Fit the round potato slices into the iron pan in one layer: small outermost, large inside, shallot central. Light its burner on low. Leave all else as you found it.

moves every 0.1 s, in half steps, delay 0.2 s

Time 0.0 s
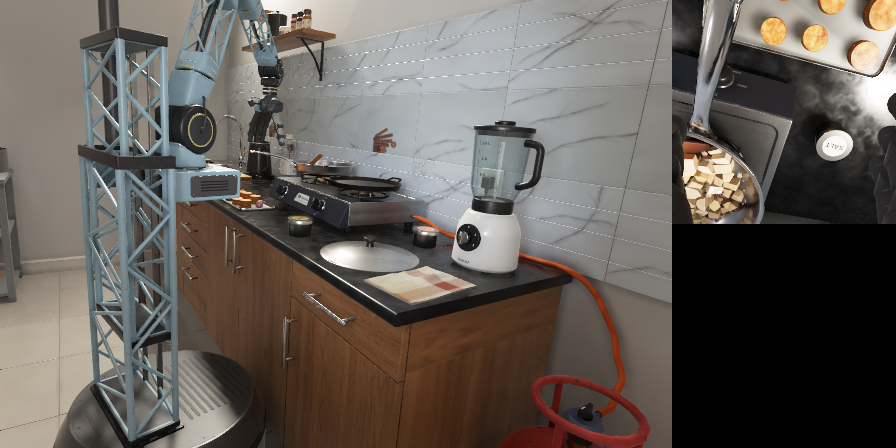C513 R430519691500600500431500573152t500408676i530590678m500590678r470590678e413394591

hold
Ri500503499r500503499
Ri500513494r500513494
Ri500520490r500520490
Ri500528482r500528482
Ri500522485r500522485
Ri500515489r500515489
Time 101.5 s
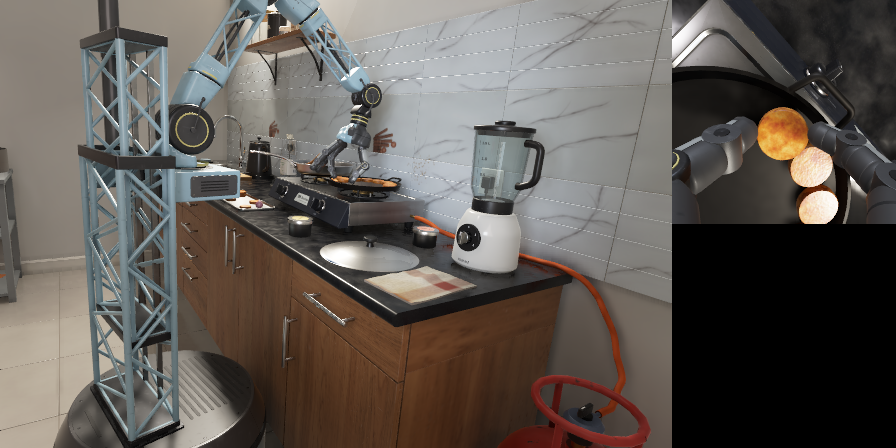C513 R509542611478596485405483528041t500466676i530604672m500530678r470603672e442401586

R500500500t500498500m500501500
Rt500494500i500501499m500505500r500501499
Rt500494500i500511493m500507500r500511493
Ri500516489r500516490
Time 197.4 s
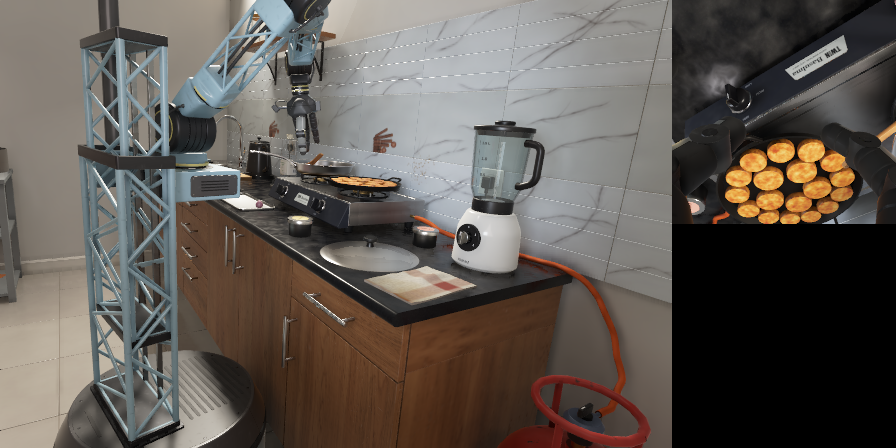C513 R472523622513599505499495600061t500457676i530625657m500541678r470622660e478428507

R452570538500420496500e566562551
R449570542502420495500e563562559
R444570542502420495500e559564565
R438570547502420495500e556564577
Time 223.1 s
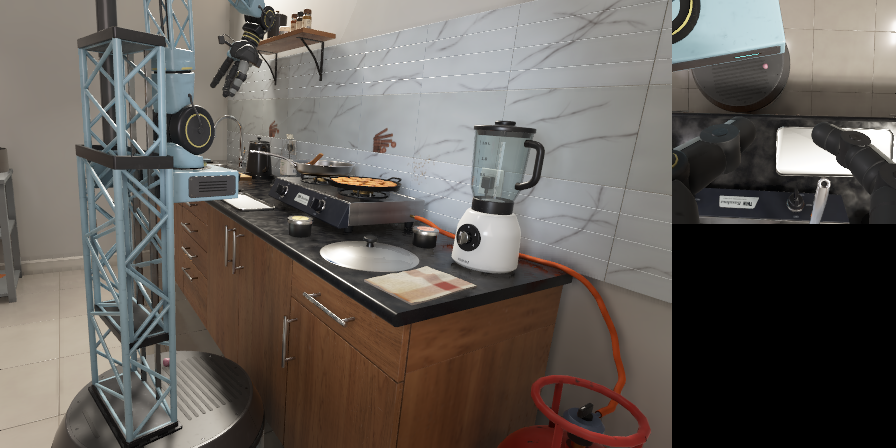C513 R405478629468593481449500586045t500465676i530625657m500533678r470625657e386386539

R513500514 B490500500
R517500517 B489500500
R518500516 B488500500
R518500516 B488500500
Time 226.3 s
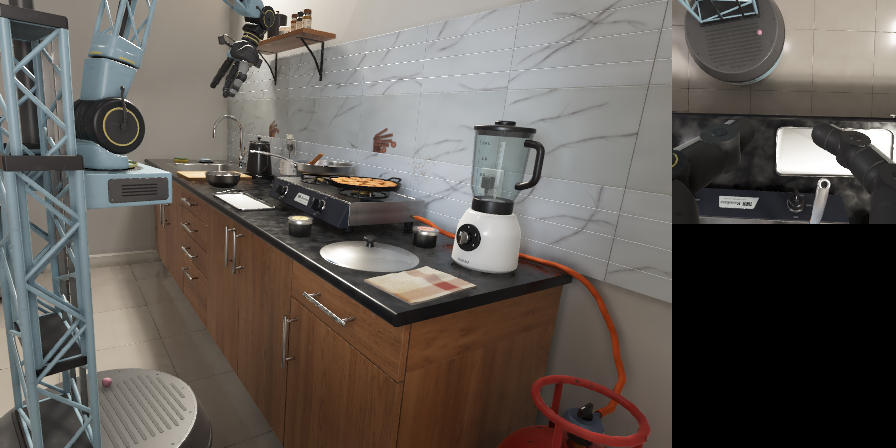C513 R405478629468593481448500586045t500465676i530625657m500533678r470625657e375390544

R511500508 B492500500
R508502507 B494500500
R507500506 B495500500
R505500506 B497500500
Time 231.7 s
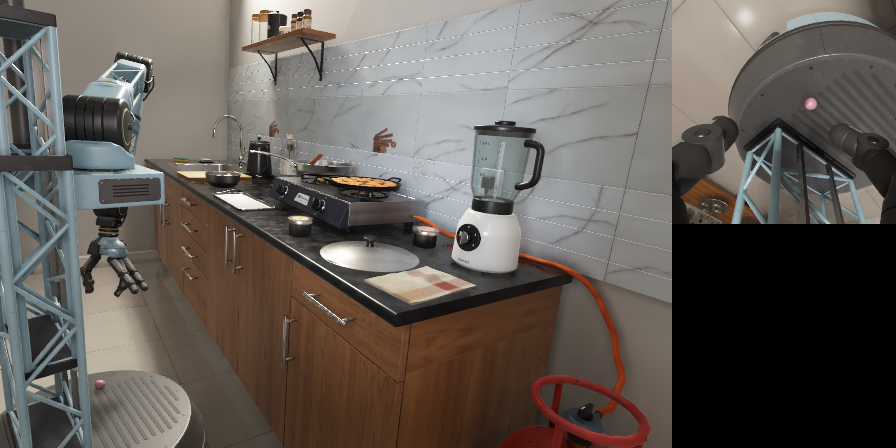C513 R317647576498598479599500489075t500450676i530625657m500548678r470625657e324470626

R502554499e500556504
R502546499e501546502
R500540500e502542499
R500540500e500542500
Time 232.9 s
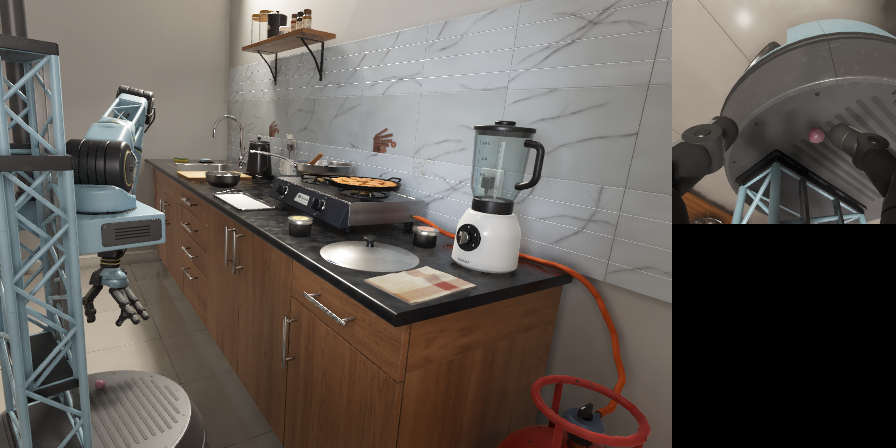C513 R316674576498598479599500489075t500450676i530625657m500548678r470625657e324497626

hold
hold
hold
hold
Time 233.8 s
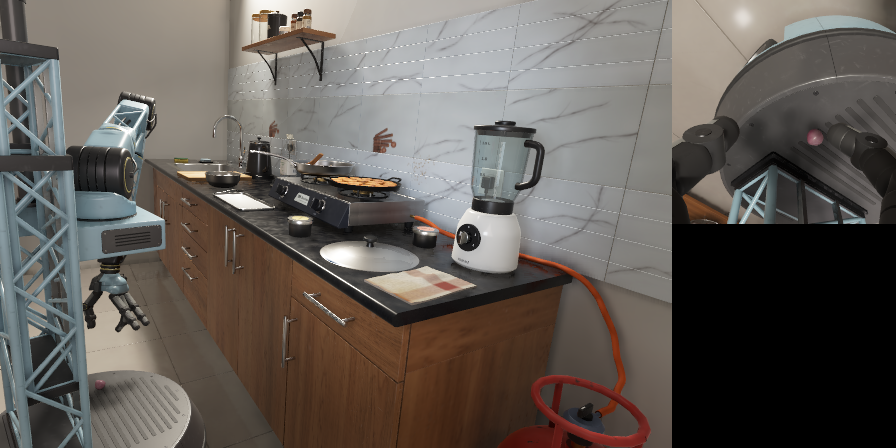C513 R318677572498598480599500489070t500452676i530625657m500545678r470625657e326503628

R537550405508502498500t500501500i500500499m500499500r500499500e490632520
R533554414504500500500t500504500m500496500r500501499e493632514
R529554429t500502500i500500499m500498500r500502499
R518548449502500499500t500505499i500499500m500493499r500497503
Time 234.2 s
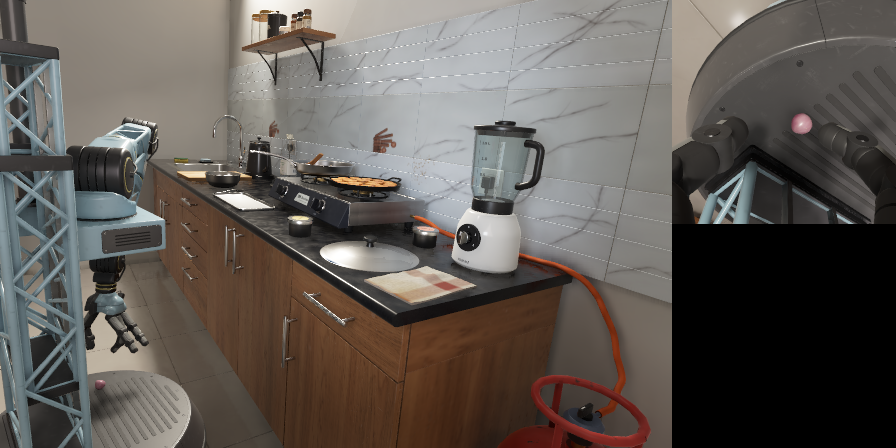C513 R325687554498599485599500489057t500458676i530624658m500538678r470623658e324526632

R512536468502500499500t500503500i500504496m500498500r500500501
R504522485m500498500r500499500
R503508496t500505499i500503497m500494499r500496503
Rt500501500i500509492m500500501r500501499
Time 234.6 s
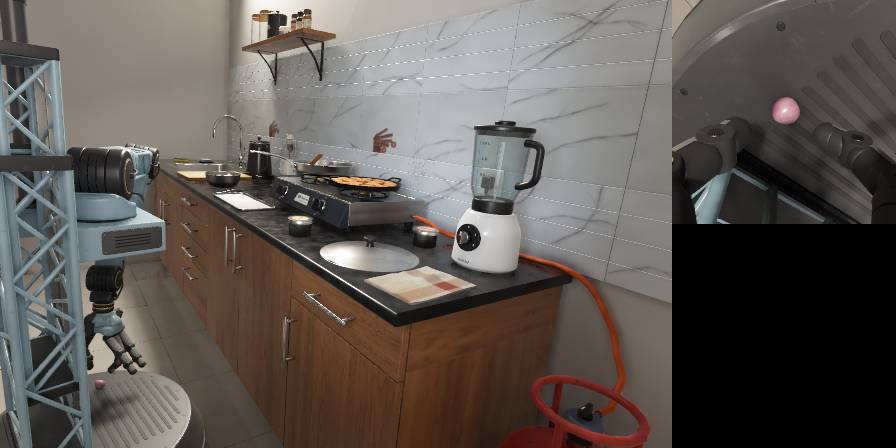C513 R329696543499599486599500489049t500462676i530618663m500534677r470623659e324546633

Rr500503497
Ri500508493m500503501r500503497
R502506499i500503497r500505496
R502518499r500503497
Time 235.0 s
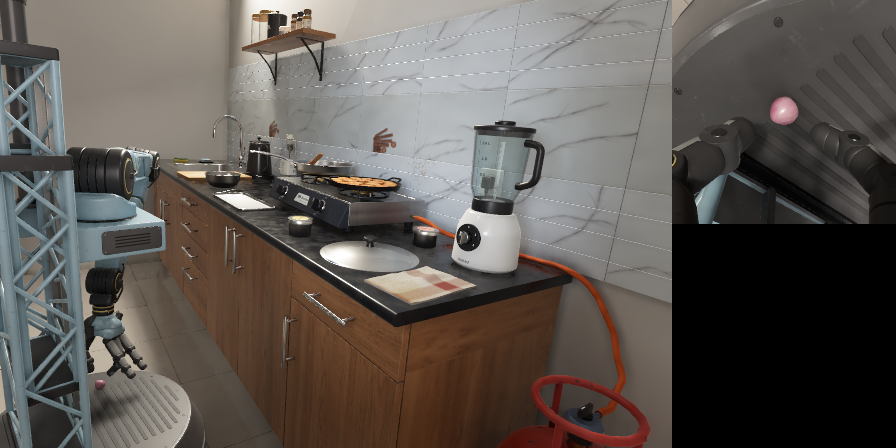C513 R330697543499599486599500489045t500464676i530622659m500533678r470620661e325548633

R502532499r500503497
R501540497i500502498r500505496e500540496
R502540495r500508493e500540496
R501532497e498530496
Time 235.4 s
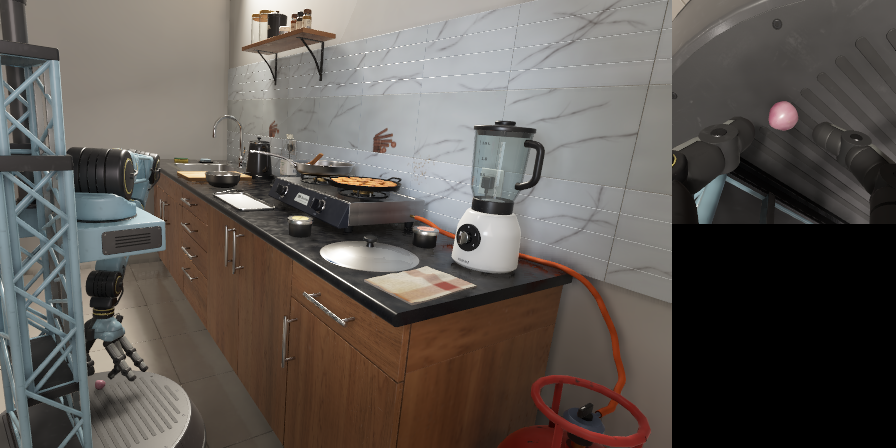C513 R330701543499599486599500489047t500464676i530623659m500534678r470618663e325551633

R501522497r500505496e501522497
Rr500501499e499510498
hold
hold
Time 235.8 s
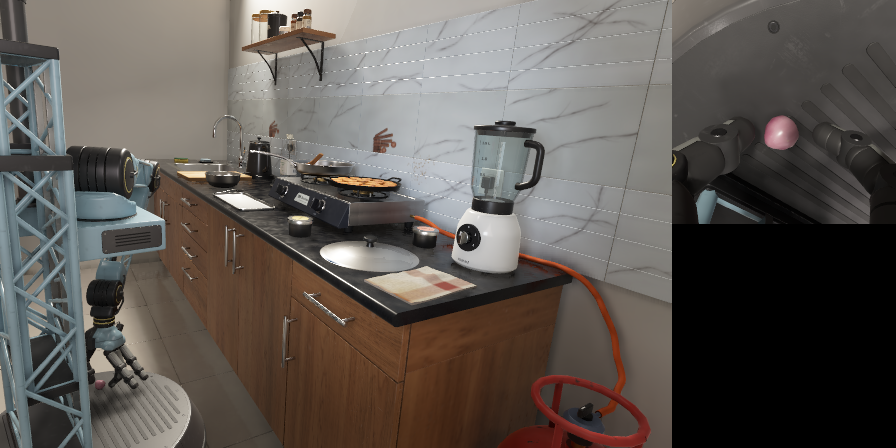C513 R330707542499599486599500489047t500464676i530623659m500534678r470625657e325558633

R499502498t500502500i500502498m500498500
R497502499t500505500m500494500
Rt500508500m500491500
Rt500511500m500489500
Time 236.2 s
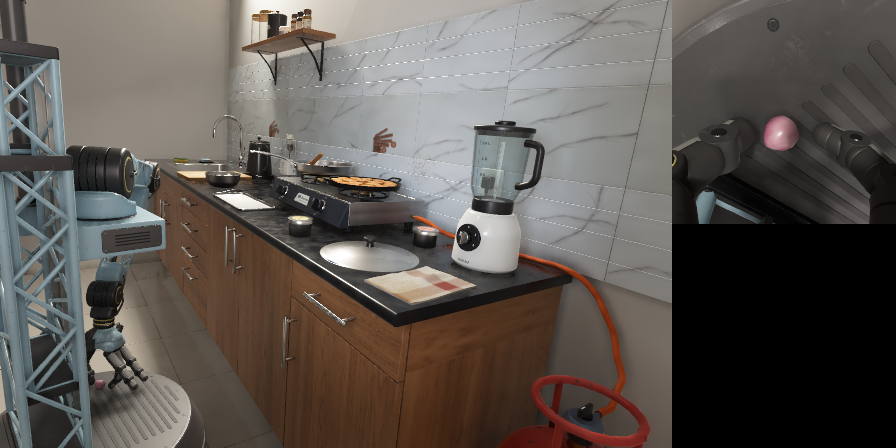C513 R330708542499599486599500489046t500464676i530623659m500533678r470625657e325558632

Rt500512500m500489500
Rt500503499i500501499m500495498r500498502
Rt500502499i500498502m500494498r500495504
Rt500504499i500496503m500492498r500493506
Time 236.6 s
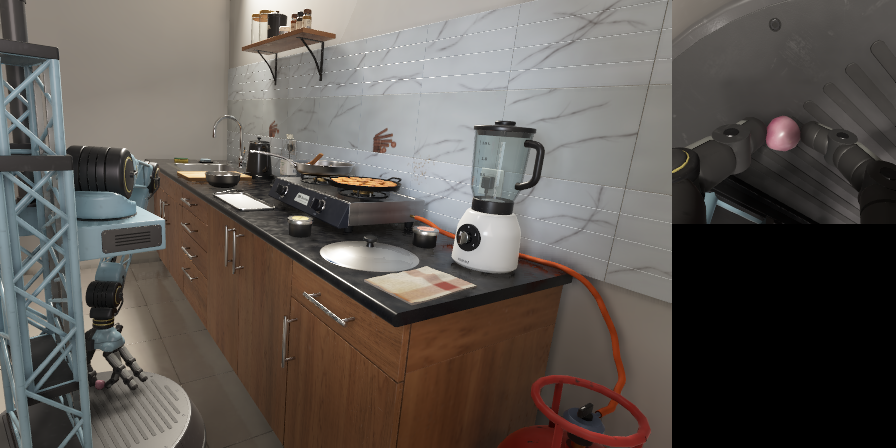C513 R330708542499599486599500489025t500475676i530622659m500523679r470625657e325558632

Ri500496503m500493499r500494505
Ri500497502m500494499r500492506
hold
Ri500502498
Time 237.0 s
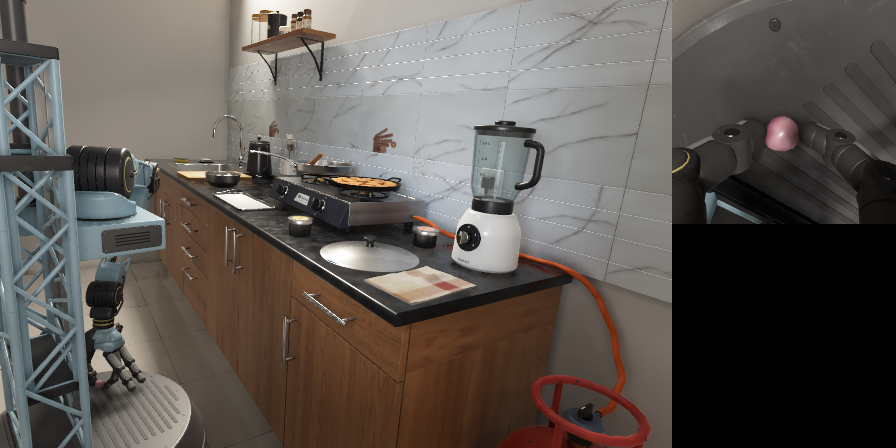C513 R330708542499599486599500489024t500474676i530615666m500522678r470618663e325558632

Rr500495503
R500496500
R500488500r500496503
R499476503
R498466505
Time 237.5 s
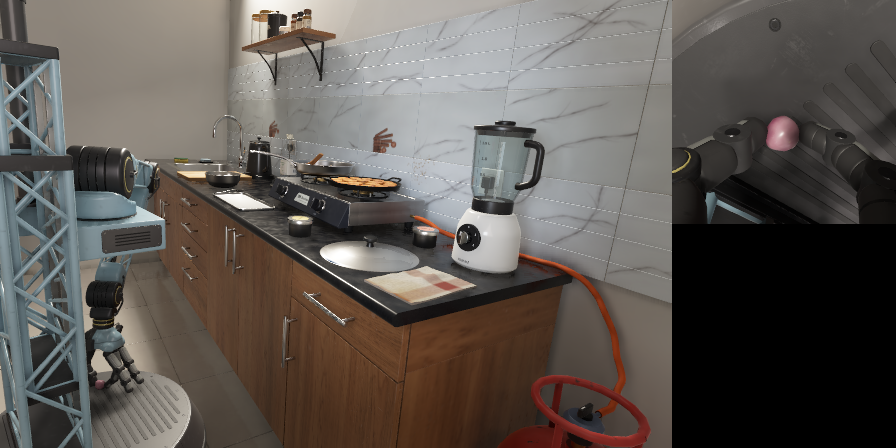C513 R330708542499599486599500489024t500475676i530610669m500522678r470610668e325558632

R499468507e497464504
R500482504e496478502
R500494500i500505496r500501499e497494499
hold
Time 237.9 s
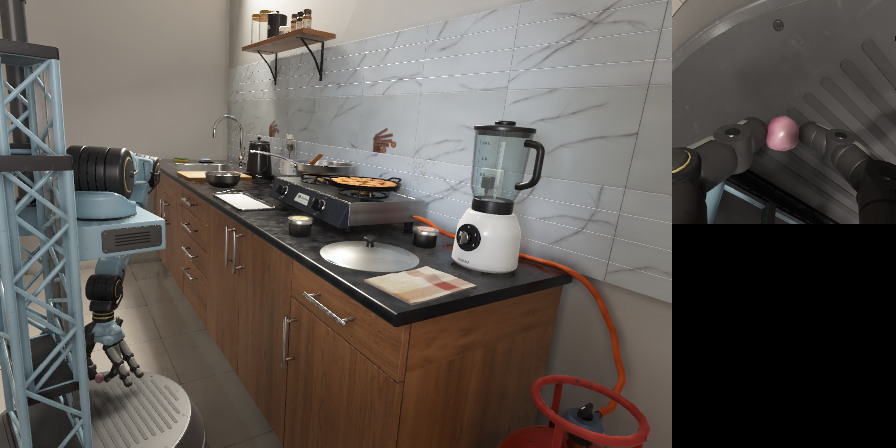C513 R330702543499599486599500489024t500475676i530610669m500522678r470608670e325552633

hold
Rr500499500
R500492500
R500478500e500478500
R500462500e500462500
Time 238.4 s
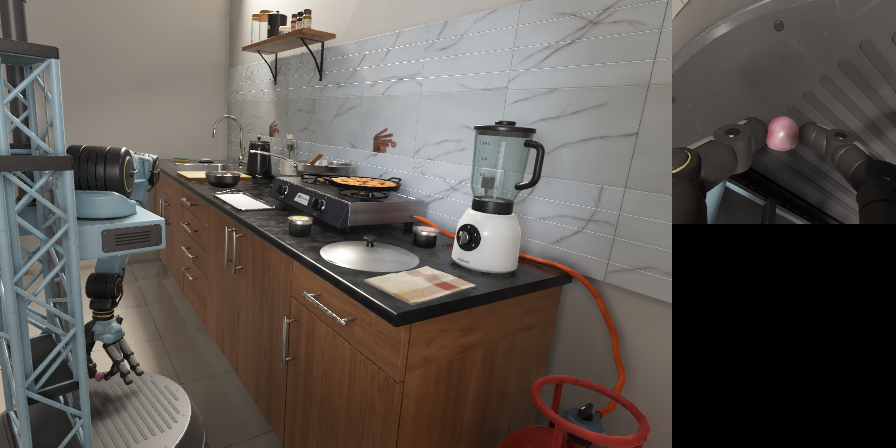C513 R329701543499599486599500489024t500475676i530610669m500522678r470609669e325551633

R500450500e500450500
R500442500e500444500
R500446500e501446502
R500452500e500452500
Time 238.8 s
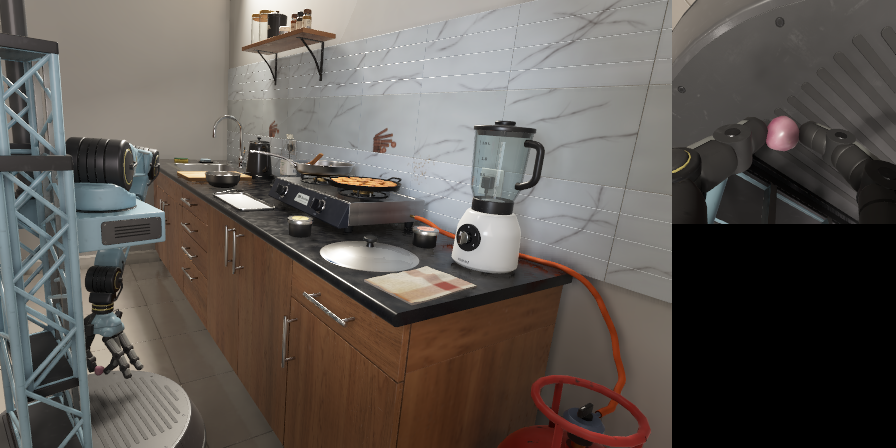C513 R329695543499599486599500489024t500475676i530610669m500522678r470608669e325545633

R502456499e500456500
R500452500e500452500
R500454500e500454500
R500456500e502458499
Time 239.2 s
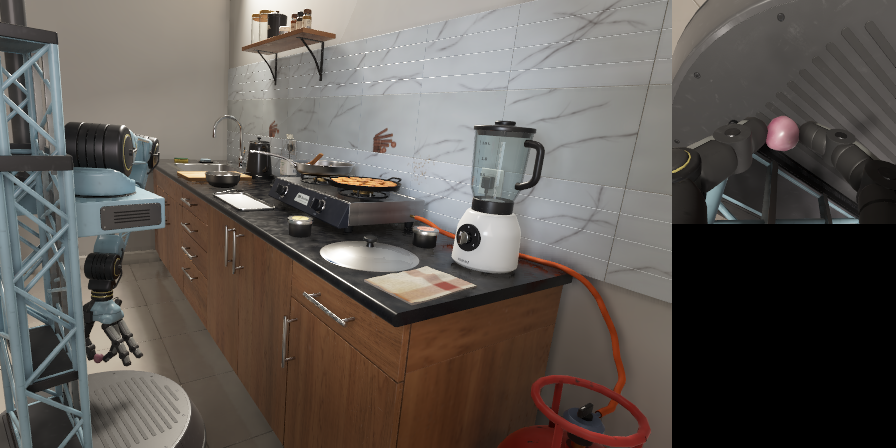C513 R330684543499599486599500489024t500475676i530610669m500522678r470608669e325534633

R502458499e500458500
R500462500e497460499
R500470500e499470498
Re500484500
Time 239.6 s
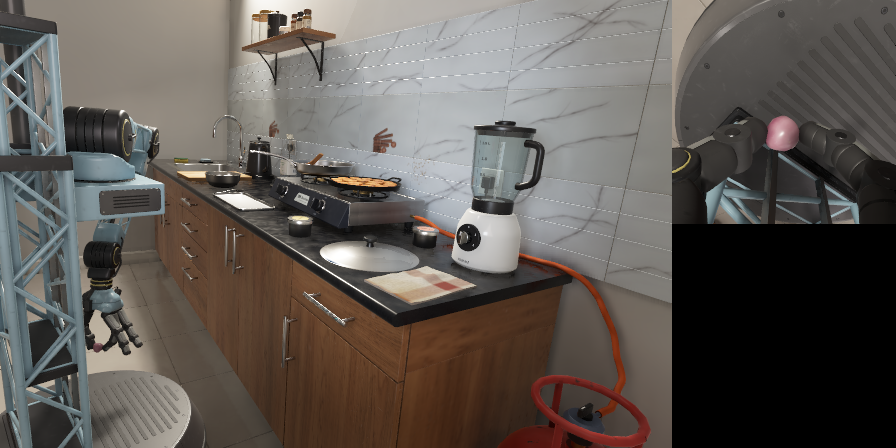C513 R330675543499599486599500489024t500475676i530610669m500522678r470608669e325525633

hold
hold
hold
hold
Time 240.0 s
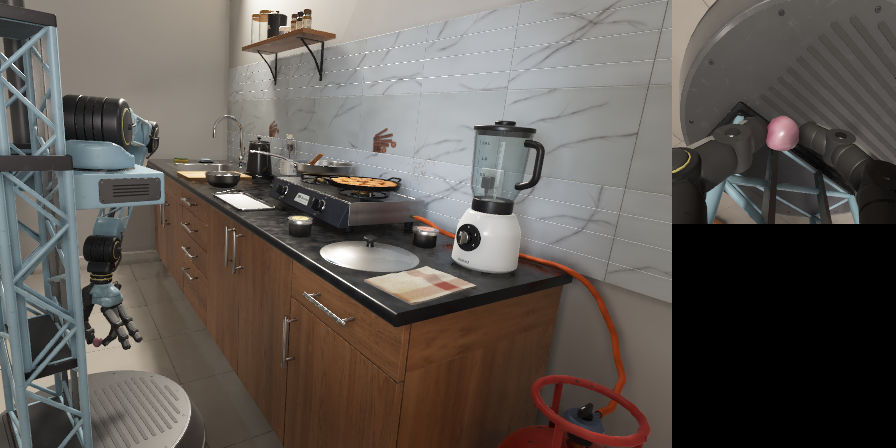C513 R330672543499599486599500489024t500475676i530610669m500522678r470608669e325522633

hold
R495490522
R487478548
R479464583e513398505
R474456605e513374500
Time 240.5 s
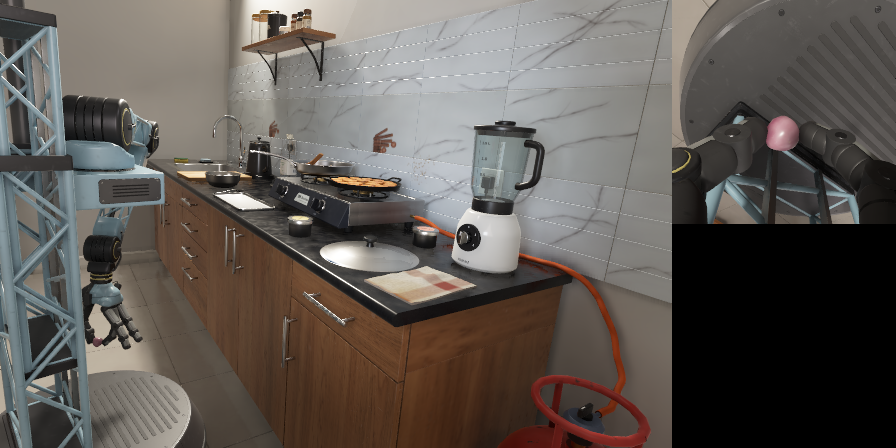C513 R329671544499599486599500489024t500475676i530610669m500522678r470608669e325520633

R474448618e505360491
R476442618e498362481
R478436614500498500500e494366474
R487428608500494500500e493368466
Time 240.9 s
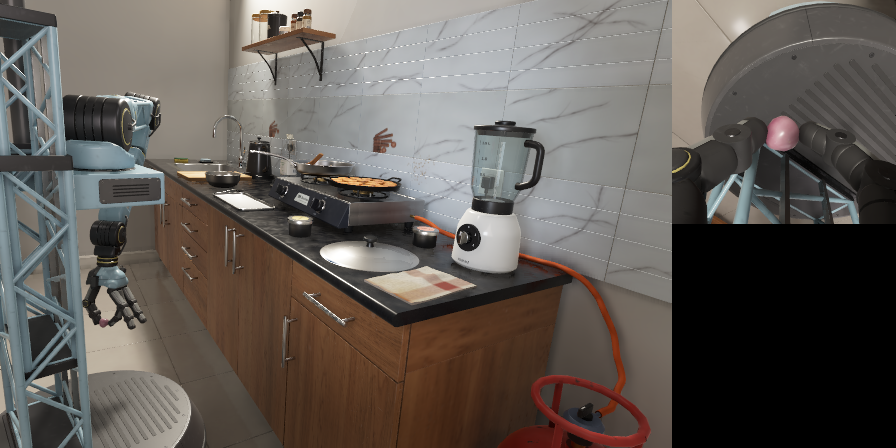C513 R325663563499599486599500489024t500475676i530610669m500522678r470608669e326497633

R491420604500492500500
R499410596500490500500
R508400591500488500500
R511394585499486498500
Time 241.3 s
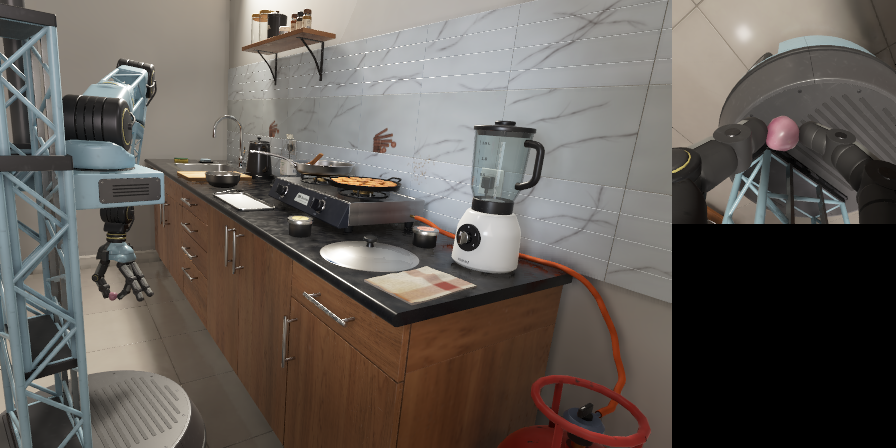C513 R322649584499599486600500492024t500475676i530610669m500522678r470608669e325470627

R519390577499484498500
R521386572499484498500
R529382566502484499500
R533378560502482499500
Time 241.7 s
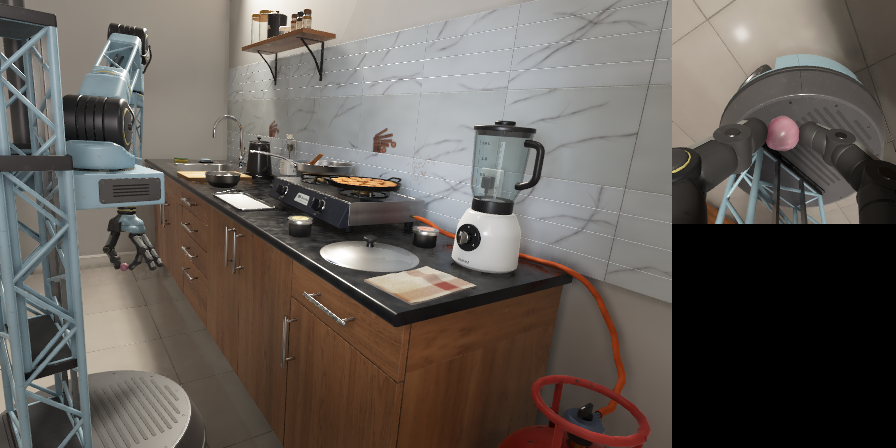C513 R324628601500599486600500501024t500475676i530610669m500522678r470608669e326445615

R539374555499482498500e536400417
R546370551499480498500
R554366545499478498500
R564362536499476498500
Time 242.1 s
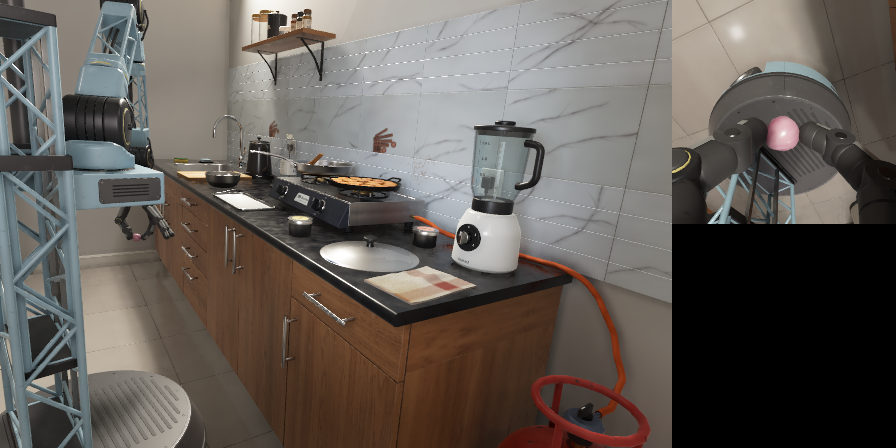C513 R330604613502599487599500513024t500475676i530610669m500522678r470608669e332423598

R574360530499476498500
R585360520499476498500
R595360509499474498500
R605364497498472496500
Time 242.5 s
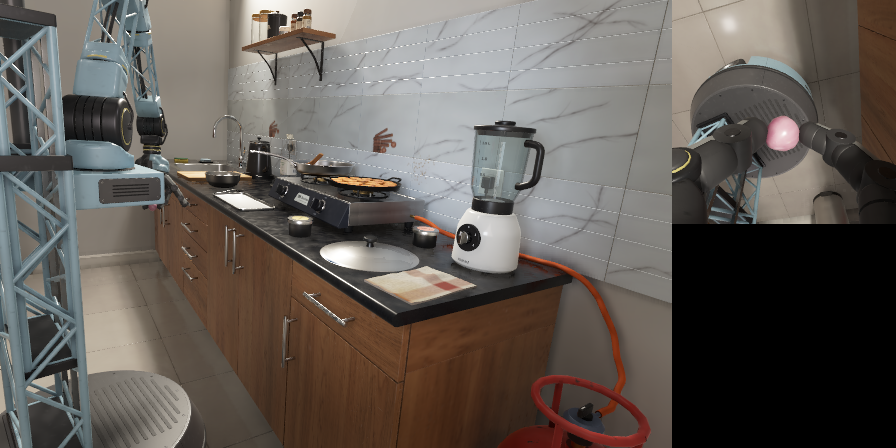C513 R342577621505599488596499528024t500475676i530610669m500522678r470608669e342405578

R611370488498472496500
R616378479499472498500
R621384470499472498500
R630392466499472498500
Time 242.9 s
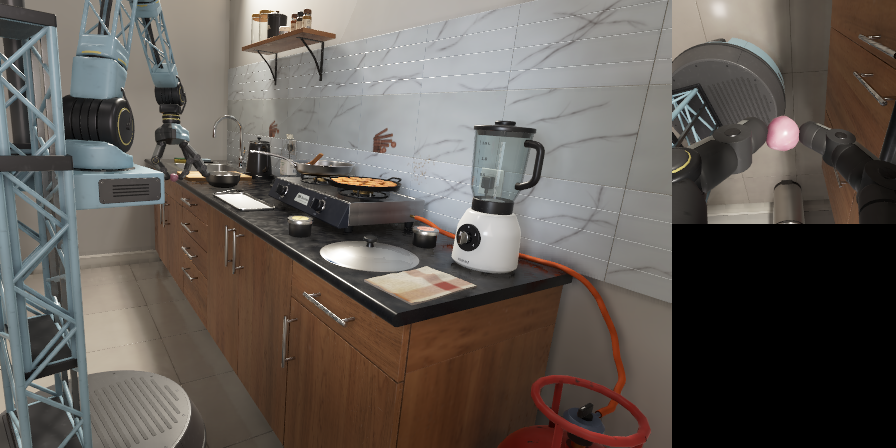C513 R361549621508599489589498546024t500475676i530610669m500522678r470608669e353393555

R637400467498472496500
R644410468498472496500
R649420470498472496500
R655432472499472498500
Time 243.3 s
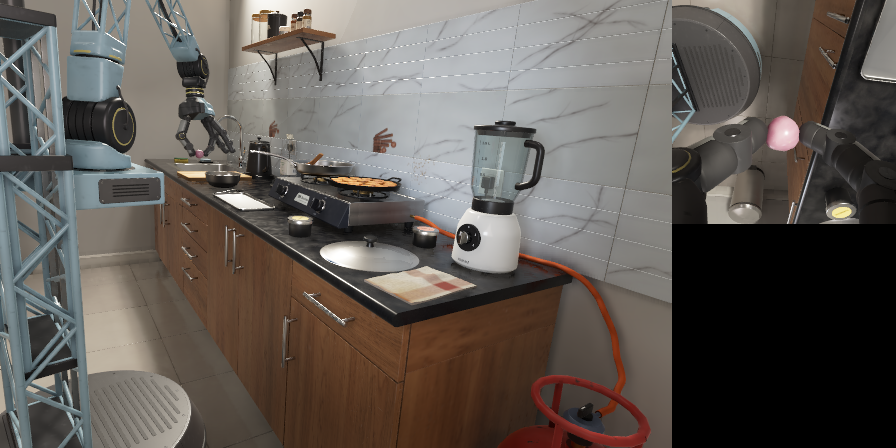C513 R386527615510599492579497562024t500475676i530610669m500522678r470608669e358387533

R661442475499474498500
R666456477498474496500
R667468479498474496500
R669480483499476498500
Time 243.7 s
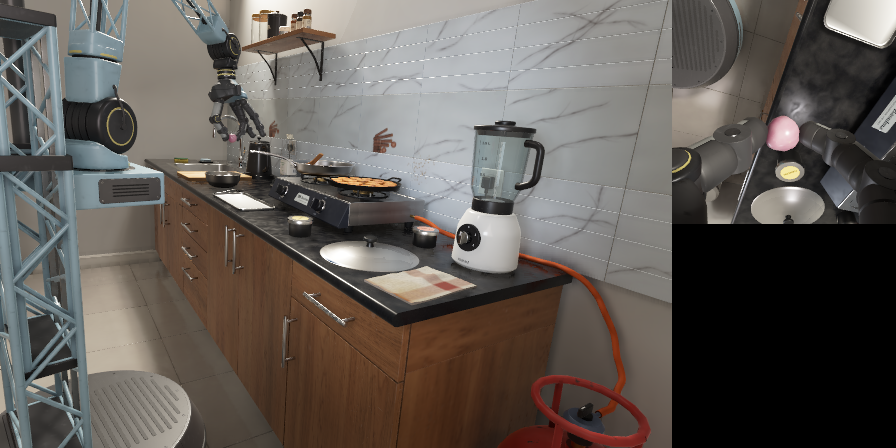C513 R416513609512599494565497576024t500475676i530610669m500522678r470608669e361386526

R673488487501476497500
R674496494501478497500
R674500498500478496500e569528580
R672504510501480497500e580538586
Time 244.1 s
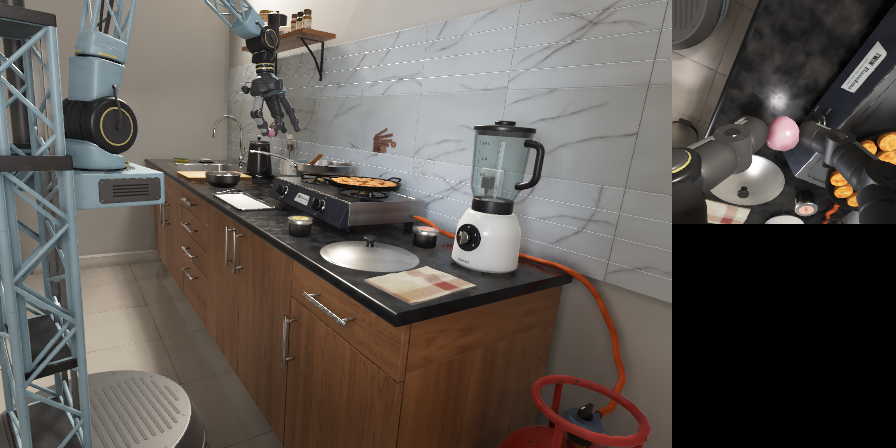C513 R449507606513599497552496586024t500475676i530610669m500522678r470608669e368388534

R670510519501480497500
R662518534501482497500
R652524546501484497500
R639532556501486497500
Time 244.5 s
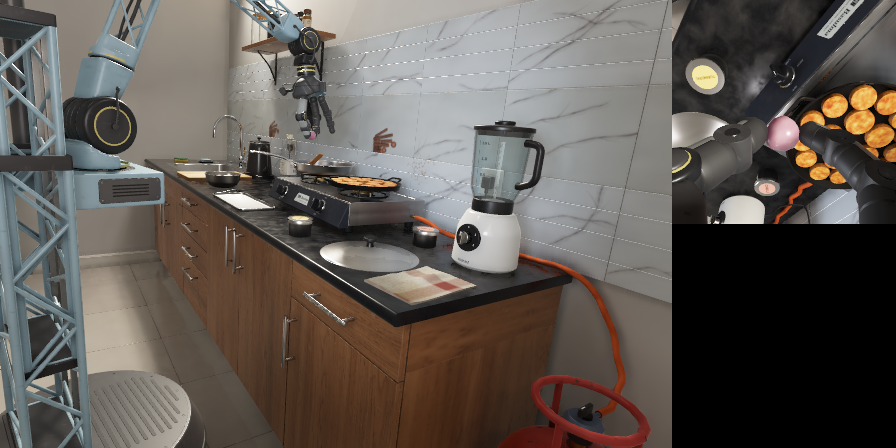C513 R483507607513599499539496592024t500475676i530610669m500522678r470608669e384395550

R629540563501490497500
R616554567501492497500
R600576561
R576594548
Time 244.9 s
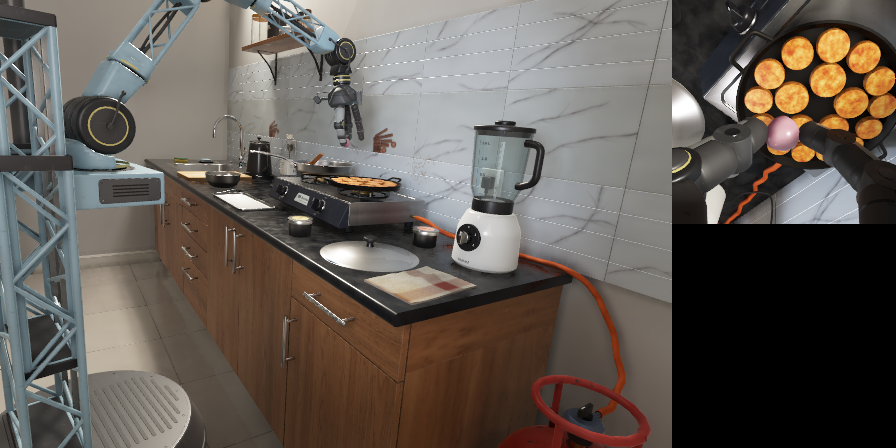C513 R511512617513599500530496595024t500475676i530610669m500522678r470608669e406409564

R544598528
R518586514503500496500
R503566507
R500544504
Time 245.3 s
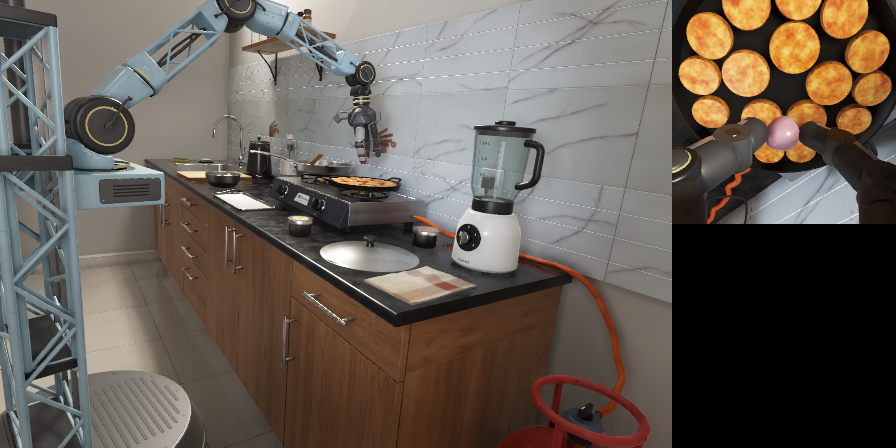C513 R527527626513599500528496596024t500475676i530610669m500522678r470608669e421425574

R501522502
hold
hold
R500510500e497504508
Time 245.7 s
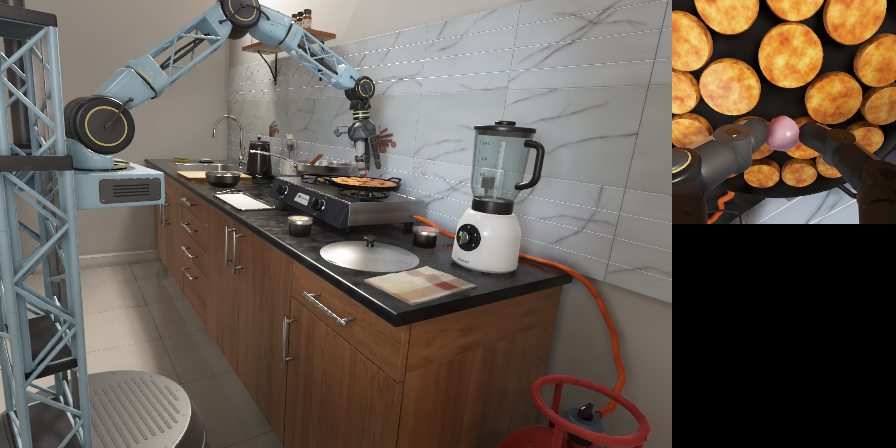C513 R528537627515599501528495596024t500475676i530610669m500522678r470608669e423428576

R500520500
R498524501
R500518500
hold
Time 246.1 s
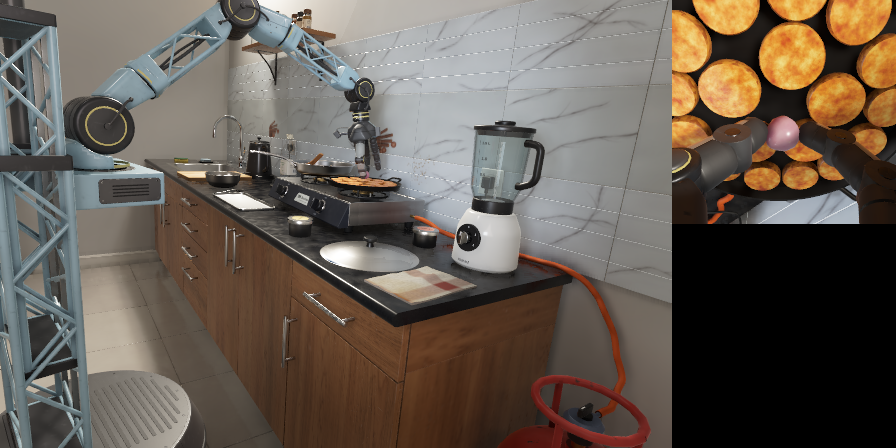C513 R528539627515599501528495596024t500475676i530610669m500522678r470608669e423428577

R500502500
hold
hold
Rt500502499i500503498m500497499
Rt500501500i500501500m500499500
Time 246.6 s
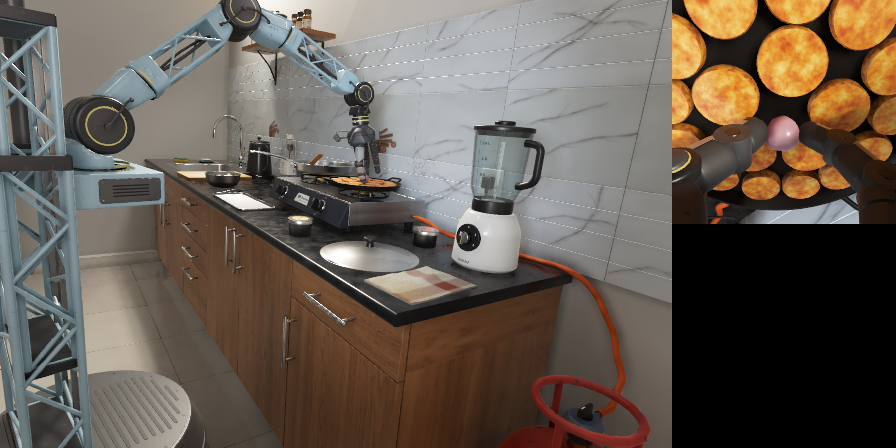C513 R528541627515599501528495596024t500475676i530610669m500522678r470608669e423429577

Rt500499500m500501500
Rt500499500
Rt500498500i500499501m500501500
Rt500498500i500500501m500501500
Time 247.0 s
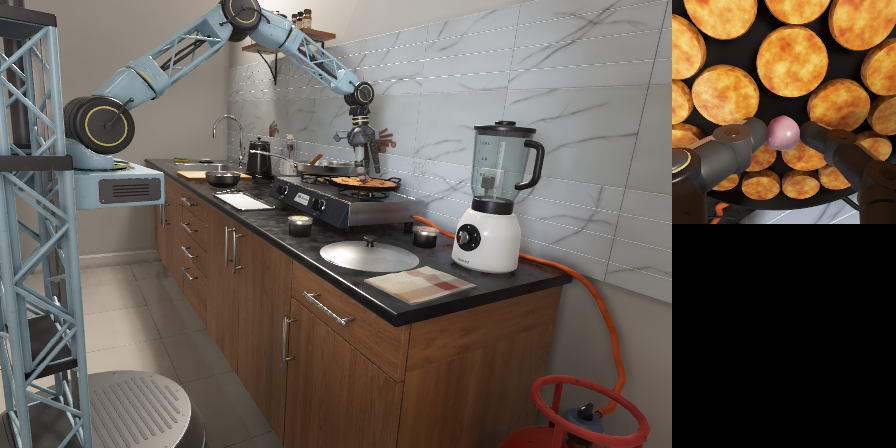C513 R528541627515599501528495596026t500474676i530610669m500523679r470608669e423429577

Rt500494500i500501500m500505500r500501499
Rt500491499i500507494m500507499r500509494
Rt500494499i500507494r500511492
Rt500497500i500511492r500511493
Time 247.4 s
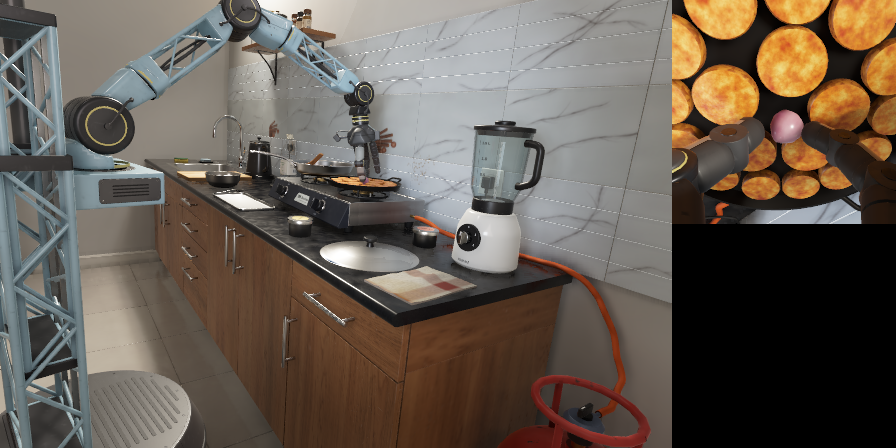C513 R528541627515599501528495596030t500472676i530609669m500525679r470608669e423429577

Rt500501500i500510492r500509494
Rr500506495
Ri500504496r500503497
Ri500502498r500504497
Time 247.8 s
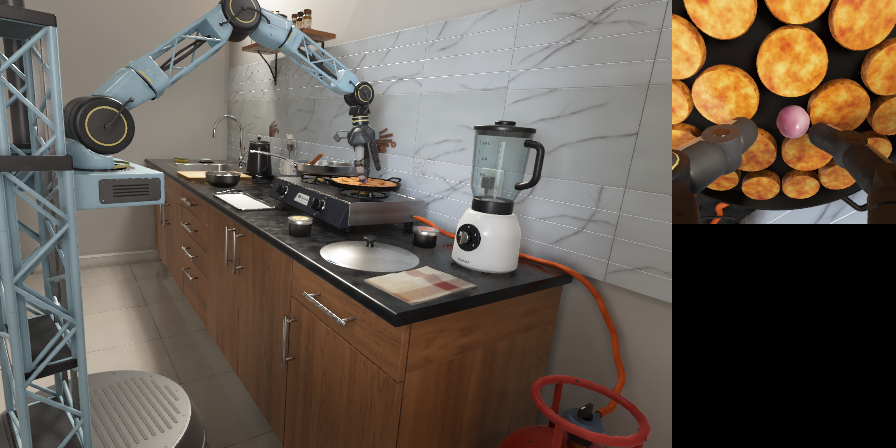C513 R528541627515599501528495596041t500466676i530621660m500531678r470622659e423429577

Rr500503497
Ri500501499r500504496
Rr500502498
R499496498
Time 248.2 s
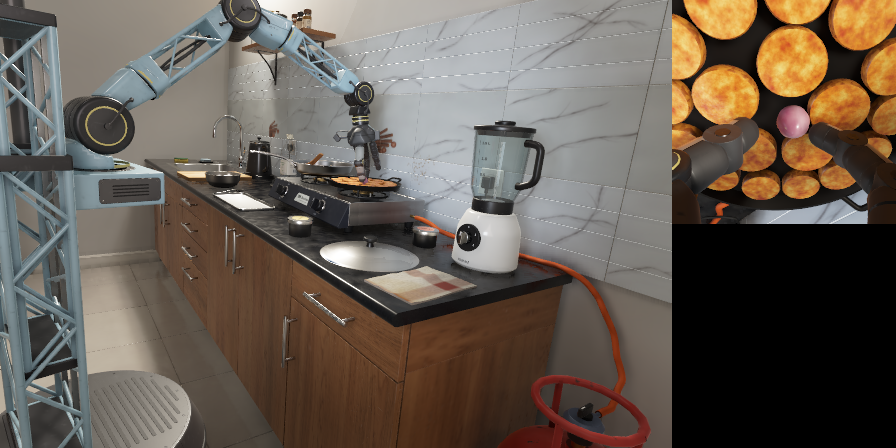C513 R528541627515599501528495596040t500467676i530624657m500531678r470623658e423429577

R496474497
R490446493500496500500
R474416481501478502500
R453402465500458504500
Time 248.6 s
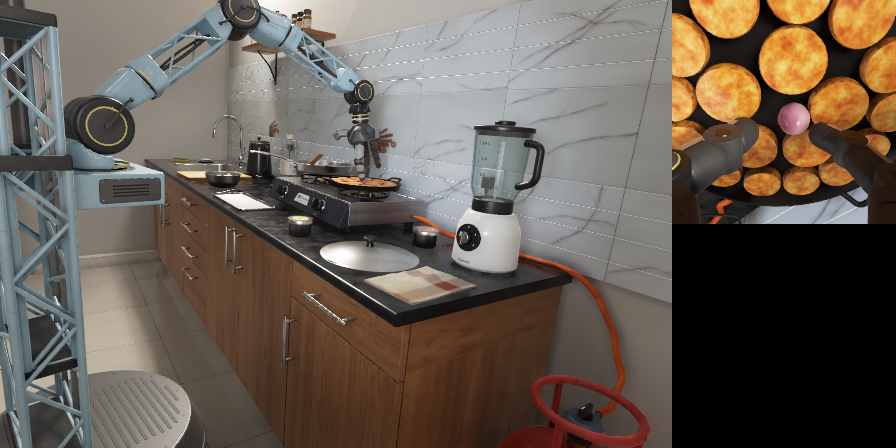C513 R528540627515599501528495596040t500467676i530624657m500531678r470625657e423428577

R433406447498438505500
R419422441496428506500
R414442439495424509500
R416452438495424509500
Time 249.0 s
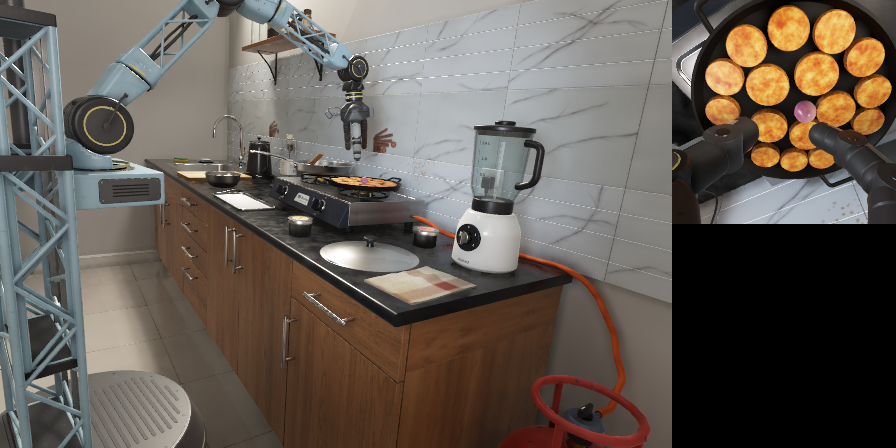C513 R517521619512599505496496600040t500467676i530624657m500531678r470625657e416415565

R418460439494422507500
R416466440494422507500
R415470441494422505500
R414476439494424505500
